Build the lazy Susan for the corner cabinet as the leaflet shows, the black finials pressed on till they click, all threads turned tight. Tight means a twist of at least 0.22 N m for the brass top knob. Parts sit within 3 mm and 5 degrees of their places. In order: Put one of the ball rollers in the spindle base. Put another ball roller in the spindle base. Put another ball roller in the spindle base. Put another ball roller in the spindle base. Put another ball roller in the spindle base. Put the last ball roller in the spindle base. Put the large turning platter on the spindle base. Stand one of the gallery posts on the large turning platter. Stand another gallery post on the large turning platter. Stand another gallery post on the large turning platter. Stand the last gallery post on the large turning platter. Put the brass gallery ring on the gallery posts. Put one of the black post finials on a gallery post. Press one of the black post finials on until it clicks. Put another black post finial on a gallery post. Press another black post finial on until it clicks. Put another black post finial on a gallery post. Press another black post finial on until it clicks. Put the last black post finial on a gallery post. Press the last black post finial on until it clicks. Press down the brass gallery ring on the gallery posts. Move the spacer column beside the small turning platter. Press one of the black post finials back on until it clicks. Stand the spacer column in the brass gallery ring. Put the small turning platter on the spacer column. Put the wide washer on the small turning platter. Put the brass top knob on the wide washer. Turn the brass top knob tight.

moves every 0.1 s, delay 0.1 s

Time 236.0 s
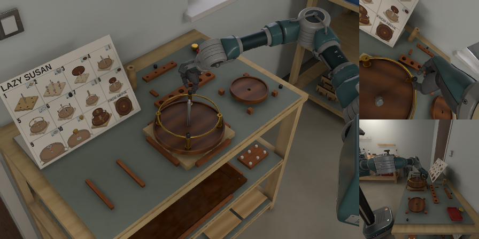C545 R506735521505600498442504581011t515528624i515566625m506544572r490540564l479539557e600674523

hold
Rm500500502
hold
R501499499
hold
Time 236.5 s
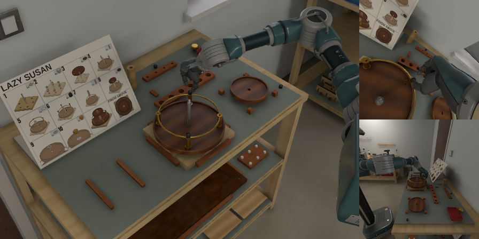C545 R506733521501600500442500581011t515528624i515566625m507544574r490540566l478539559e601674523

hold
Rt500503500i500496500
hold
Rt500503500i500496500
Rt500503500i500496500
Ri500496500
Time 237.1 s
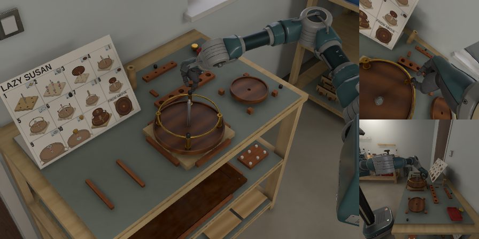C545 R506733522501600500442500581007t515531624i516562625m507544575r490540566l478539559e601674523

Rt500503500i501496500
Rt500503500i501496500
Rt500503500i501496500
Rt500503500i500496500
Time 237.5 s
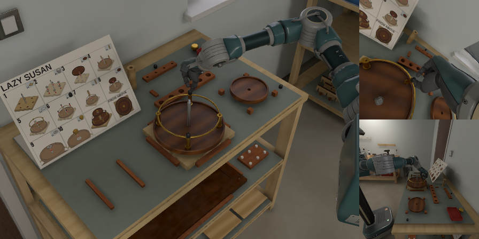C545 R506733522501600500442500581002t515534624i516558625m507544575r490540566l478539559e601674523

Rt500503500i500496500
Rt500503501i500496500
Rt499503501
R501502498t499504500
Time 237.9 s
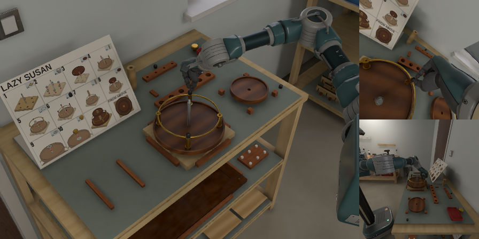C545 R506733522501600500442500581000t515538624i516553626m507544575r490540566l478539559e601674523

R501507498t500502499i501498499
R501512498t501509497i502490497m500500498r500500499l501500499
R501513499t502518493i503481492m500500497r500500497l501500497
R502512499t501513496i502487495
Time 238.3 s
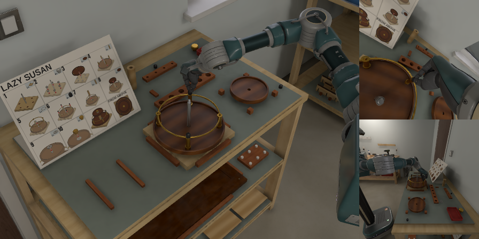C545 R506735521501600501442500581000t515539624i517551625m507544574r490540566l479539559e601675523

R503511500t501508497i501493497m500500497r500500497
R503511499i500493497m500500497r500500497l500501498
R503511497500500498500r500501498l500501499
R502511497t501508498
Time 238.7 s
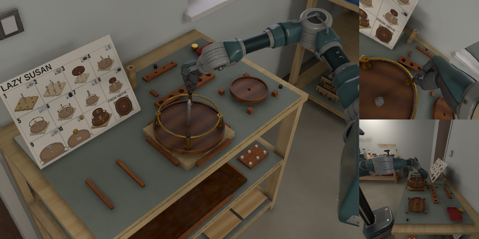C545 R506736522500600501442499581000t515539624i518550625m507544570r490540563l479540556e601676523

R501511498
R501510499
R502510500
hold
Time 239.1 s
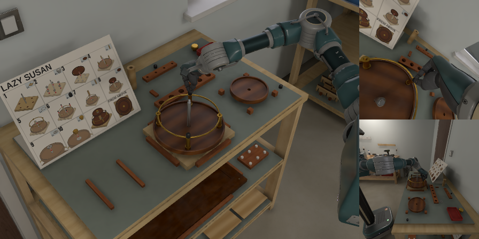C545 R506736521500600501441499581000t514539624i517550625m507544569r490541562l479540556e600675523

R503510499
hold
hold
R503501498t501506498i501494498m500500501r500500501e502497500
R503493498t500502499i500498499m500500501r500500501e501493499
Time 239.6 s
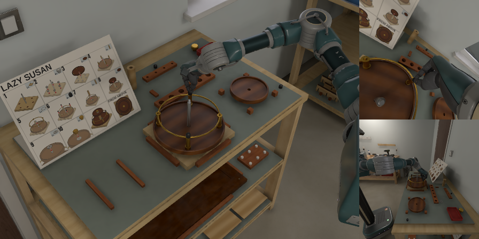C545 R506736521500600501441499581000t514539625i517550625m507544569r490541562l479540556e600676523

R502492499t500499500i500501500m500500499r500500499e502497500
Rt500494500i499507500m500500502r500500501l500500502e501499500
Rt501490500i499513500m500500503r500500502
R501497498t501488500i499515500m500500504r500499503
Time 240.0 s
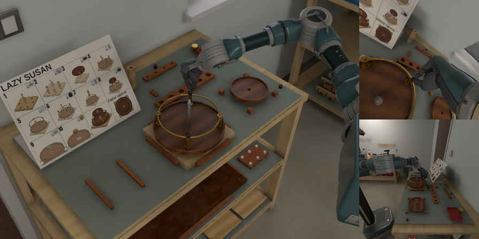C545 R506734522501600501442500581000t514536624i516554625m507544570r491541562l479540556e601674523

R502488499i499511500r500500502l500500501
R507480501t500496500m500500502r500500502l500499501
R523487507
R538501514l500499501
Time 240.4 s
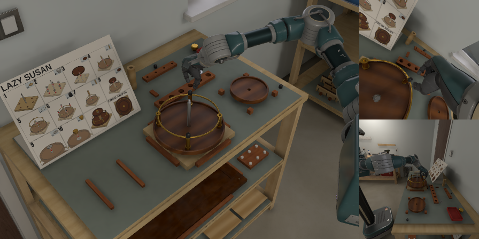C545 R507730522501600501441500581014t515526624i516566625m507544573r491541565l479540558e602673523

R546510519
R548513519l500500501
R547514518
R547514518500500500500
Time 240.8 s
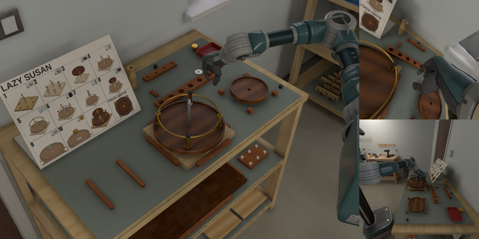C545 R527733531501600501441500581014t515526624i515567625m507544574r491541566l478539559e621679527

R547514518
R548514518
R547514519
R547514519
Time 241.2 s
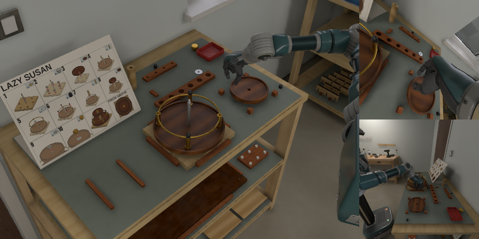C545 R547739539501600500441500581014t515526624i515567625m507544574r491541566l478539559e642689525

R547514519e544525480
R548514518e544527476
R547514518
R547514518
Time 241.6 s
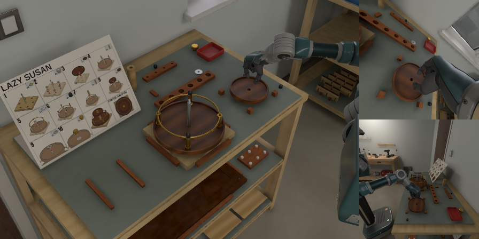C545 R566745548501600500441500581014t515526624i515567625m507544574r491541566l478539559e661700517

R548514518
R547513518501501501500e531514472
R546513518e526514473
R542513517e520511477
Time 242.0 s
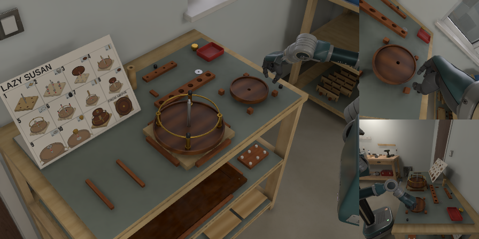C545 R586751556500600500442500581014t515526624i515567625m507544574r491541566l478539559e676706506

R531513512
R519513507
R508508502
hold
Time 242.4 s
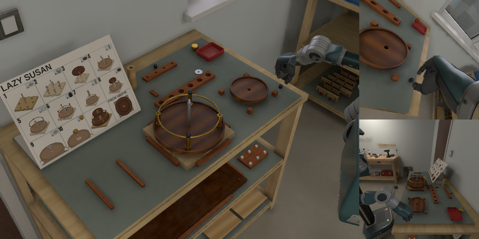C545 R598757561499600500442500581014t515526624i515567625m507544574r491541566l478539559e683709498

hold
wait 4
R498500499
hold
hold
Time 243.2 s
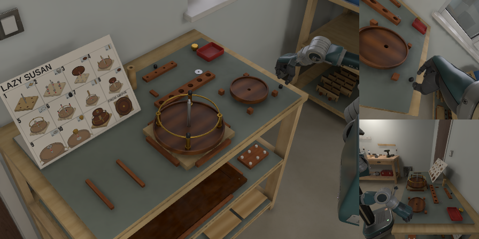C545 R597757561500600500442499581014t515526624i515567625m507544574r491541566l478539559e683709498

hold
R498507499499500500500
R496515499499499500500
R497519499e497504502
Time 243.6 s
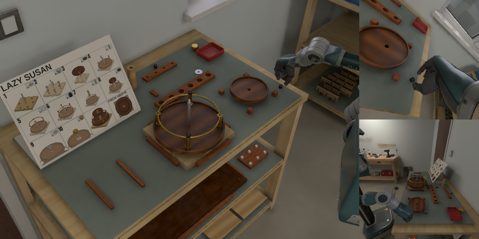C545 R597759561500600499442500581014t515526624i515567625m507544574r491541566l478539559e683709498

R499516499e497505501
R500509498
hold
hold
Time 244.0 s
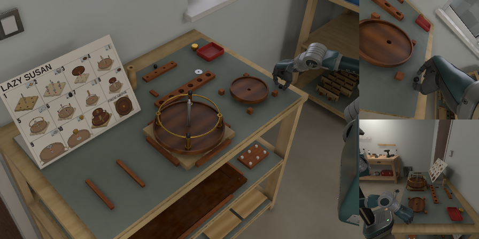C545 R596764561499600500441500581014t514527624i515567625m507544574r491541566l478539559e682710499

hold
Rt501499500
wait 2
Rt501504500i500496500
R500501499
hold
Rt500505500i500496500
Ri500496500
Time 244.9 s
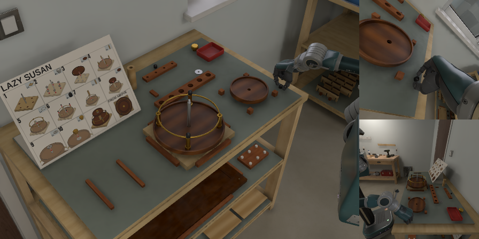C545 R596764561500600499441500581011t515528624i515563625m507544574r491541566l478539559e682710499

Rt500506500
Rt500507499i500496500
Rt500508499i500496500
Rt501508499i501496500
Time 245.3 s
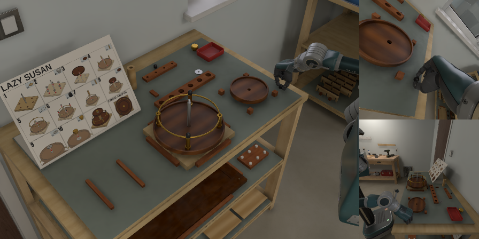C545 R596764561499600499441500581008t514529625i516559625m507544574r491541566l478539559e682710499

R499502500t501504499i500499500
Rt501509497i501495498m500500499r500500499l501500499
Rt501514495i501491496m500500497r499500497l501500497
Rt502517495i502489496
Rm500500497r500500497
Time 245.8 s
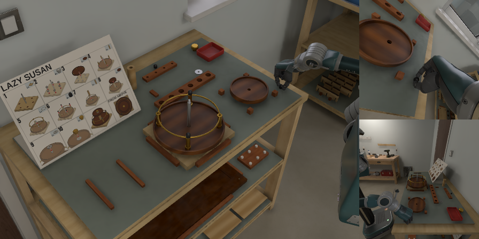C545 R596764561500600499441500581005t515530625i516557625m507544574r491541565l479539559e682710499

R499495500m500500497r500500497l501500498
R499483499m500500497l501501498
R494470494500498500500t502513496i502488495m500500497r500500497l500500498e500495502
R486461485500495500500t501513496m500500497r500500497l500500498e498495504
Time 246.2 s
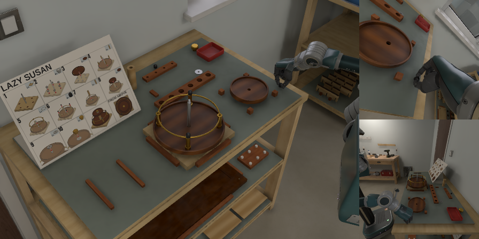C545 R596762561500600499441500581003t515533624i516557625m507544569r490540561l479540555e682709499

R477464477500491500500e495496507
R469474469500488499500m500500497r500501497l500501498e491495511
R463482465500486500500e489495513
R462485463500486500500m500500497l500501498e486494515
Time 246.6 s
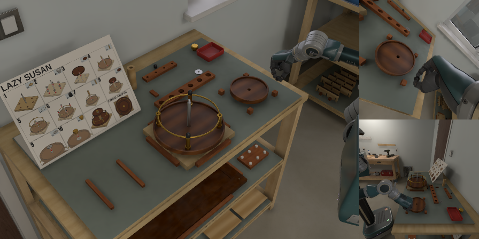C545 R588748552500600499432500573003t515533624i516557625m507544566r490541558l479540553e681707502

R462486463500485500500e483493517
R462486463500485500500m500501498r499501499l500501499e482491518
R462486463500485500500e479491519
R462486463500486500500e477489520
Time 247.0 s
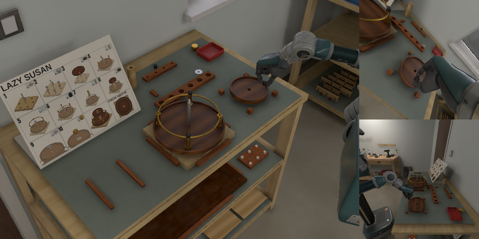C545 R574742539500600500419500559003t515533624i516557625m507544564r490541557l478541551e674704508

R462486462500486500500e472487521
R463486462500485500500
R463485463500485501500
R463485463500485501500
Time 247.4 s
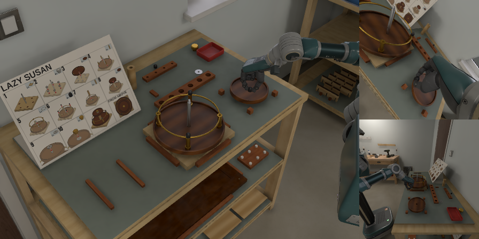C545 R557736521501600500408500538004t515533624i516557625m507545563r490542556l478542551e661698517

R463485462499485500500
R463486462499486500500
R464490464500486500500
R467498466500487501500
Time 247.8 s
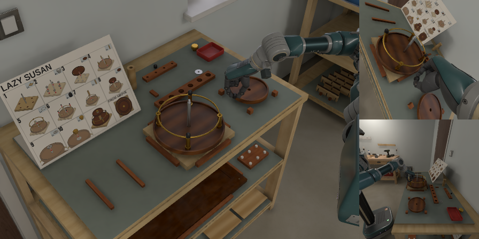C545 R541730506501600500402501518004t515533624i516557625m507545563r490542556l478542551e644689524

R475507473500490501500
R487516485500495501500
R497516495
R501509499
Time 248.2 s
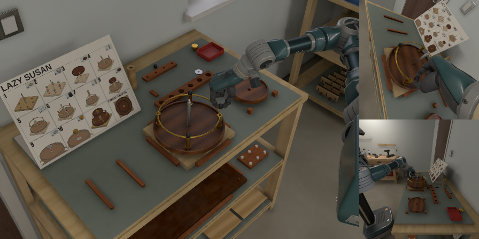C545 R531732495500600500400500504004t515533624i516557625m507545563r490542556l478542551e631685527

hold
hold
Rt502513497r500501499
hold
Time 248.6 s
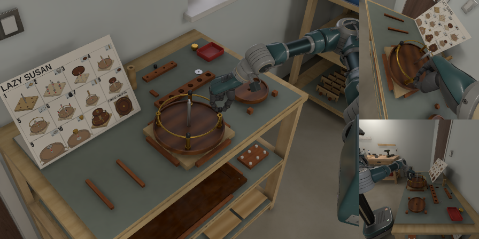C545 R531735495500600500400500504004t515533624i516557625m507545563r490542556l478542551e632685527

hold
hold
hold
R502499498
hold
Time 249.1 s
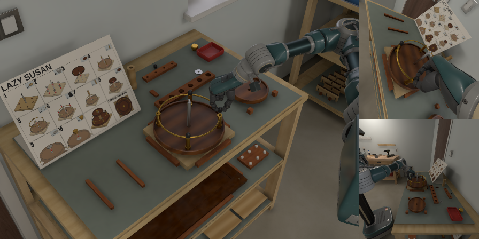C545 R531735495500600500400500504004t515533625i516557625m507545563r490543556l478542551e632685527

hold
hold
R500501499500499498500e499497500
R500503498499499497500e497495500
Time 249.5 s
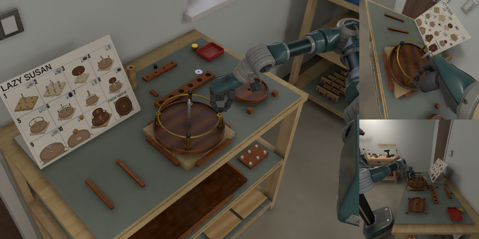C545 R531735495500600500400500504004t515533625i516557625m507545563r490543556l478542551e632685527

R500505497499500497500
R500506497500500497500
R500506498500500498500
R501506499
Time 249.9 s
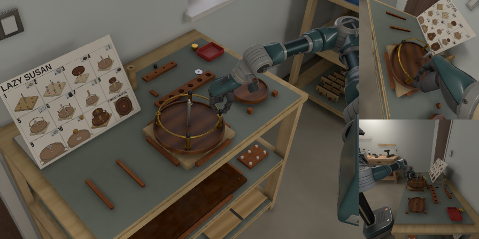C545 R531737494504600499400504503004t515533625i516557625m507545563r490543556l478542551e630684527

hold
R501501499
hold
hold
hold
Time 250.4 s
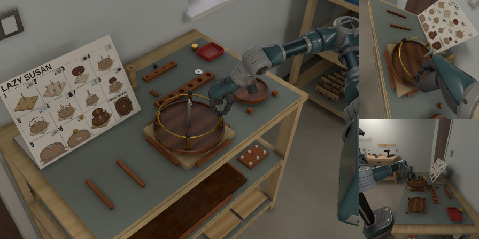C545 R531739494505600499400505503004t515533625i516557625m507545563r490543556l478542551e629684527

Rt501507498i501494498
Rt500501500i500499500
Rt500499500i500501500
Rt500498500i500501500
Rt500498500i500502500
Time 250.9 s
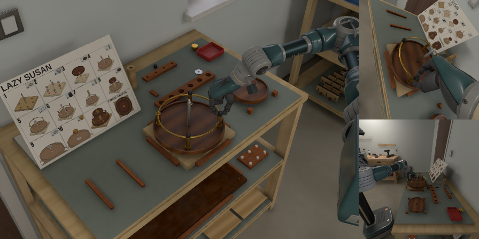C545 R531739494505600499400505503005t515532625i516558625m507545563r490543556l478542551e629684527

Rt500497500i500503500
Rt500497500i499505500m500498503r500499504l500499503
Rm500499504r500499503
Rt500500499i499503500m500499507r500498507l501498506
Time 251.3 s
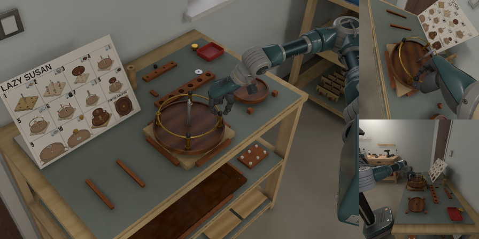C545 R531739494505600499400505503010t515528625i516562625m507545563r490542556l478541551e629684527

Rr500499504l501499503
R501496498l500500503
R502490498501500502500m499500502r500500502l500500502
R502486499m499500502r500500502
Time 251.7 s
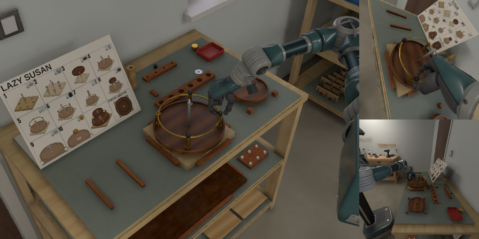C545 R531738494505600499400505503011t515528624i515565625m507544570r490541562l478540556e629684527

R503487499501500502500r500500502
R502490498501500502500m500500502r500500502l501500501
Rm500500502
R500498499m500500502
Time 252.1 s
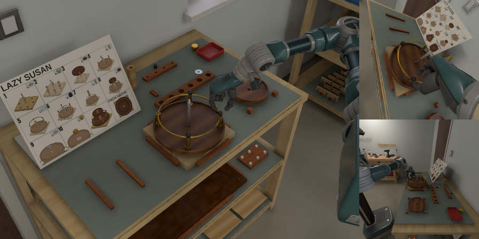C545 R532733494502600500400502503011t515528624i515565625m506544572r490541565l478540558e631684526

Rm500500502l500499501
hold
hold
Rt500504500i500496500r500500501
hold
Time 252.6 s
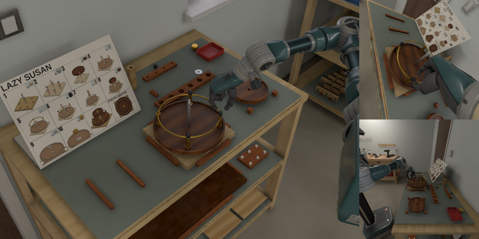C545 R532733494501600500400501503011t515528624i515565625m506543574r490541566l478539560e631684527

Rt500504500i500496500
Rt500504500i500496500
Ri501496500
Rt500503500i501495500
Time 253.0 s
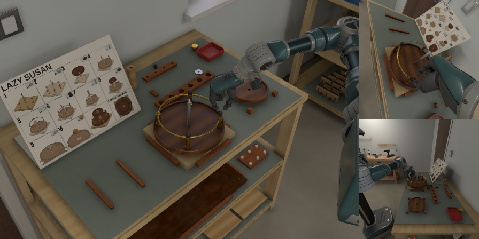C545 R532733494501600500400501503003t515533624i516560625m506543574r490541566l478539560e631684527

Rt500504500i501495500
Ri500496500
Rt500504500i500495500
Rt499504500i500496500
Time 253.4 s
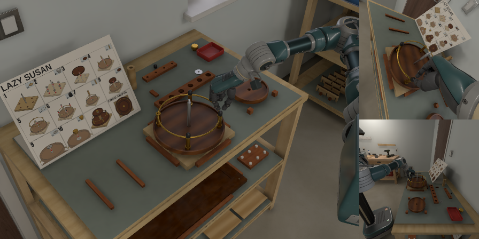C545 R532733494501600500400501503000t515537624i516554626m506543574r490541566l478539560e631684527

R501502499t499504500
R501505499t500504500
R501508500500500501500t501504499i501494498r500500499
R501509499t502513495i503485494m500500497r500500498l501501498
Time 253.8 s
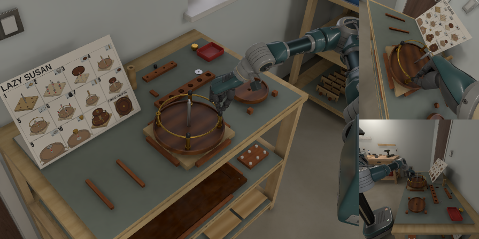C545 R532734495501600500400501503000t515540625i516553626m506543574r490541566l478539560e632684526

R501509499t500506498i501492498r500500497l501501497
R501511499t501514495i502485494m500500497r500500497
R501512499t501515494i502484493m500500497r500500497l500500497
R502511501t502513496i503486495m500500497r500500497
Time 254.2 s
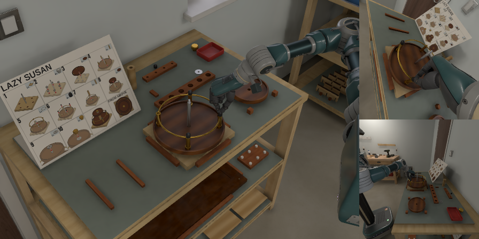C545 R531736495499600501400499503000t515540624i517550625m506543571r490541563l479540557e632685526

Rt502514495i503486494m500500497l500501498
R503511499i502484494m500500498r500501498
R503511496t501516494i500484493l500501499
R502511495t500517493i498483492m500500499
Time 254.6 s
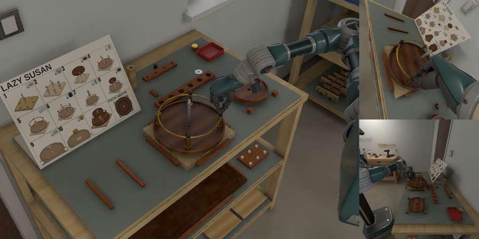C545 R531736495499600500400499503000t516540624i521549625m506544568r490541560l479540555e632685526

R501511497t502518493i501482492r500501499
R500511499t504519492i504481491m500501498l500500499
R501511500i503480491r500501499
Rt504514495i503486494r500500499
